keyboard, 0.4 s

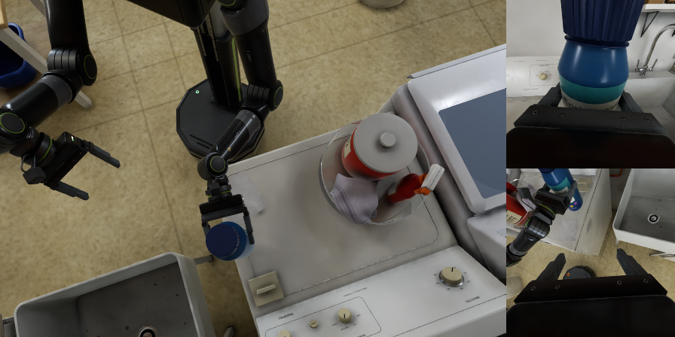R -372 722 156, 50 83 -25, -72 23 -66, 99. L -68 846 9, 25 15 -96, -97 10 -24, 93. Camera 1049, -2 97 24, 100 2 0

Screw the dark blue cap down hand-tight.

L> d64 f34 s16 q9 j5 x10
